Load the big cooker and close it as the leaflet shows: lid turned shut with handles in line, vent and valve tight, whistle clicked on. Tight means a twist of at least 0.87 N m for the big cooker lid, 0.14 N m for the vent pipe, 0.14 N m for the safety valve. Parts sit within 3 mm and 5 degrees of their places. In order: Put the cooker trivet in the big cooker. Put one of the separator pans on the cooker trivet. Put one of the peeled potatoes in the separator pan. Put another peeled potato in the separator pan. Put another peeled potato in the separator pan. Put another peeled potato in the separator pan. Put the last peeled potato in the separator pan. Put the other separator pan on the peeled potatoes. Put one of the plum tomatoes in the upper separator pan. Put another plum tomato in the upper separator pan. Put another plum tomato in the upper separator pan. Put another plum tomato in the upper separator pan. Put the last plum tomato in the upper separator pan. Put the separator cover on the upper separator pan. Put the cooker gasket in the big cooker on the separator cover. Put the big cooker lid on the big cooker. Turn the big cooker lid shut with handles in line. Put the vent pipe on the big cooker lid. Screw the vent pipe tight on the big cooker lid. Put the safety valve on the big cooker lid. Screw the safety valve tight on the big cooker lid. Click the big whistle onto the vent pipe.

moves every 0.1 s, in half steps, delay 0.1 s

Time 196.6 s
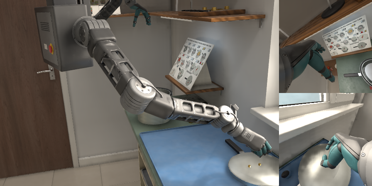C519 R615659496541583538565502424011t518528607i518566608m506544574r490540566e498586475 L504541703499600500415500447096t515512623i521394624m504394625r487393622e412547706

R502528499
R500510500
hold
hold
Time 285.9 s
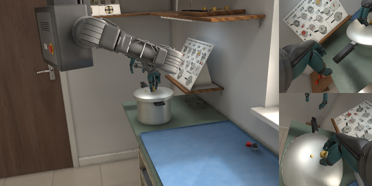C519 R515630649500600500534500594039t515520625i524573626m506574625r490541566e531568538 L492621713500600500400500496060t515491624i521416625m504416625r488415622e380558705

hold
R500496500t500495499i500506499m500505500
R500472500t500493499i500507499m500507500
R504446495499502498500t500494500i500506500
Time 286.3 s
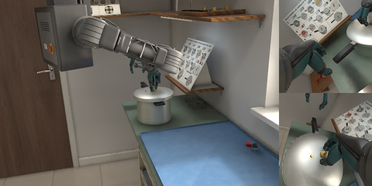C519 R516628649499600500534500594046t515516624i524578625m506578625r490541566e531567537 L492621713500600500400500496060t515491624i521416625m504416625r488415622e380558705

R521440477501508497500
R540452452502516496500
R557486431502520496500e512486429
R566518421504522495500e506496421
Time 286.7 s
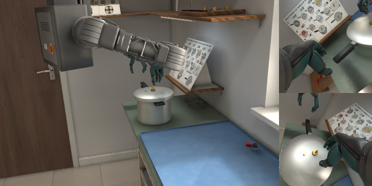C519 R524619640502600502543497590052t515513625i524580625m506580625r490541566e534563527 L492621713500600500400500496060t515491624i521416625m504416625r488415622e380558705

R568536418503524494500e498504419
R567538419503524494500e491508420
R568536420504524495500e489504424
R569538419504524495500e486502427
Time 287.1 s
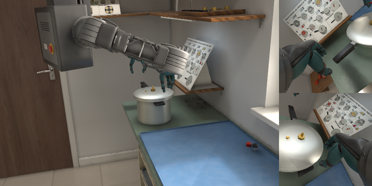C519 R539626622507600504558492581052t515513625i524580625m506581625r490541566e533564510 L492621713500600500400500496060t515491624i521416625m504416625r488415622e380558705

R568540418503524494500e483502434
R567540419503524494500e482502439
R568540420505524493500e480502445
R568540420505524493500e480500449
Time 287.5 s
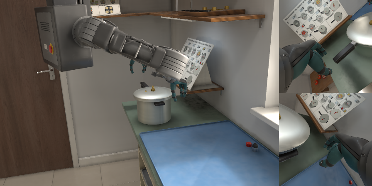C519 R554635605512599506571487569052t515513625i524580625m506581625r490541566e529564496 L492621713500600500400500496060t515491624i521416625m504416625r488415621e380558705

R568542420504524495500
R568542420504524495500
R568540420503524494500
R568540420503524494500
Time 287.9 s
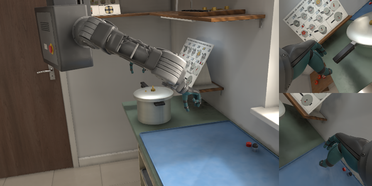C519 R567643590516598507581483557052t515513625i524580625m506581625r490541566e525564489 L492621713500600500400500496060t515491624i521416625m504416625r488415622e380558705

R568540420505526493500e487500477
R568540420505524493500
R568540420503524494500
R568540420504524495500
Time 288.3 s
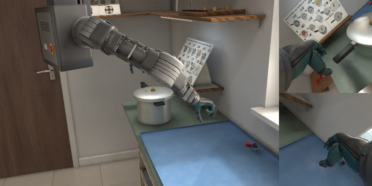C519 R582651573522597506589477541052t515513625i524580625m506581625r490541566e522565484 L492621713500600500400500496060t515491624i521416625m504416625r488415622e380558705

R568540420506524494500
R568540420505524493500
R568540425503524494500e497518511
R571538435503522494500e503518521
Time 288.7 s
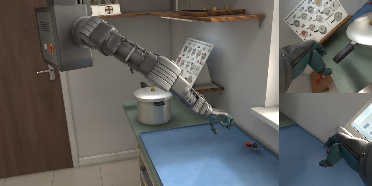C519 R596660555527596506593473523052t515513625i524580625m506581625r490541566e520568483 L492621713500600500400500496060t515491624i521416625m504416625r488415622e380558705

R581532452502518495500
R584530473501512497500
R573522495501506497500
R556512505
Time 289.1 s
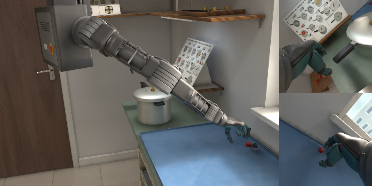C519 R615668547530595504595470512052t515513625i524580625m506581625r490541566e522575494 L492621713500600500400500496060t515491624i521416625m504416625r488415622e380558705

R531506506
hold
hold
hold
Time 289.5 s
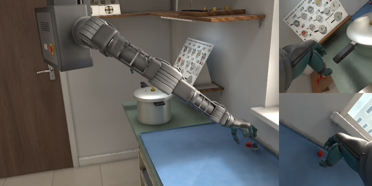C519 R619669547530595504594469512052t515513625i524580625m506581625r490541566e523576498 L492621713500600500400500496060t515491624i521416625m504416625r488415622e380558705

hold
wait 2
R501500502e492512498
Re482522496
Re479526496
